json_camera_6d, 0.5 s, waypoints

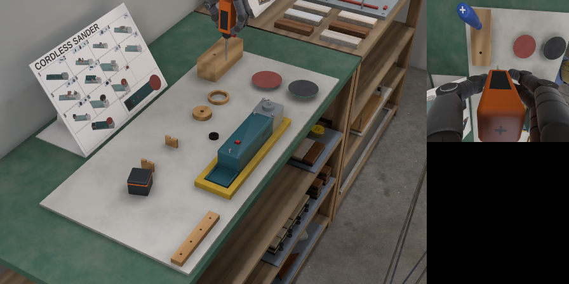R 42 -362 1909, 0 77 64, 86 33 -39, 35, tips 0 -28 176, 15 29 178, -15 30 178. Base. Camera 1158, 0 -77 -63
{"arm": {"position": [0.042, -0.362, 1.909], "rotation": [0.508, -0.552, 0.661, 0.861, 0.329, -0.388], "gripper": 0.035, "thumb": [0.000, -0.028, 0.176], "index": [0.015, 0.029, 0.178], "middle": [-0.015, 0.030, 0.178]}, "base": [0.000, 0.000, 0.000]}

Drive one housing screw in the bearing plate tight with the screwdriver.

{"arm": {"position": [0.121, -0.274, 1.794], "rotation": [0.505, -0.550, 0.666, 0.863, 0.313, -0.396], "gripper": 0.020, "thumb": [0.000, 0.005, 0.160], "index": [0.015, 0.001, 0.167], "middle": [-0.015, 0.003, 0.168]}, "base": [0.000, 0.000, 0.000]}
